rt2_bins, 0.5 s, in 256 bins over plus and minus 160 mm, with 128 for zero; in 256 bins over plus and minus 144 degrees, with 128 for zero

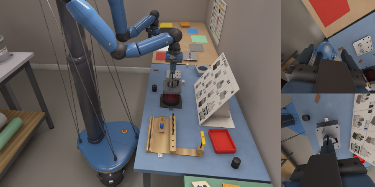R 513 56 1031, 0 0 -100, 96 27 0, 5. L 239 516 1002, 0 0 -100, 88 -47 0, 94. Base. Camera 742 -1010 1650, -31 75 -59, 93 37 -3

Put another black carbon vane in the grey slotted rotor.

0 128 128 120 128 128 128 254 128 128 128 128 128 128 0 128 128 128
